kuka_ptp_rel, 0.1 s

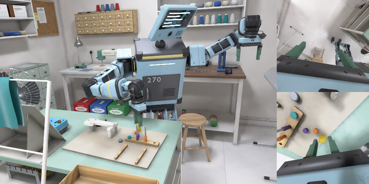R joints 92 42 -72 108 77 -99 127, 470 -195 938, 0 0 -100, -90 -43 0, 35. L joints 39 113 9 107 120 -108 20, 315 485 1226, 0 0 -100, 0 -100 0, 110. Torso joints 451. Base. Camera 1521 -241 1460, -95 5 -31, 7 100 -5

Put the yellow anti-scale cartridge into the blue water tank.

R: PTP_REL {A1 -0.09, A2 0.07, A3 -0.02, A4 0.21, A5 -0.04, A6 0.03, A7 0.13}
